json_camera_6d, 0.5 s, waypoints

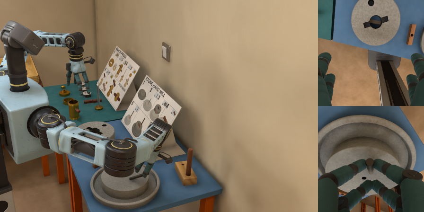R -67 261 1477, -33 79 51, -34 41 -85, 6, tips 19 -13 130, 19 10 131, -19 7 130, -19 -4 130. L -375 -88 1705, -4 89 45, 61 37 -70, 112, tips 19 66 131, 19 -66 131, -19 -66 131, -19 66 131. Base. Camera 1015, 3 -89 -45
{"right": {"position": [-0.067, 0.261, 1.477], "rotation": [0.878, 0.460, -0.135, -0.343, 0.406, -0.847], "gripper": 0.006, "thumb": [0.019, -0.013, 0.130], "index": [0.019, 0.010, 0.131], "middle": [-0.019, 0.007, 0.130], "ring": [-0.019, -0.004, 0.130]}, "left": {"position": [-0.375, -0.088, 1.705], "rotation": [0.790, -0.246, 0.561, 0.612, 0.373, -0.698], "gripper": 0.112, "thumb": [0.019, 0.066, 0.131], "index": [0.019, -0.066, 0.131], "middle": [-0.019, -0.066, 0.131], "ring": [-0.019, 0.066, 0.131]}, "base": [0.000, 0.000, 0.000]}

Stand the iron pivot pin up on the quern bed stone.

{"right": {"position": [-0.101, 0.226, 1.474], "rotation": [0.914, -0.060, -0.401, -0.343, 0.410, -0.845], "gripper": 0.000, "thumb": [0.019, -0.003, 0.126], "index": [0.019, -0.006, 0.123], "middle": [-0.019, -0.007, 0.123], "ring": [-0.019, 0.010, 0.122]}, "left": {"position": [-0.374, -0.088, 1.705], "rotation": [0.790, -0.247, 0.561, 0.612, 0.372, -0.698], "gripper": 0.112, "thumb": [0.019, 0.066, 0.131], "index": [0.019, -0.066, 0.131], "middle": [-0.019, -0.066, 0.131], "ring": [-0.019, 0.066, 0.131]}, "base": [0.000, 0.000, 0.000]}
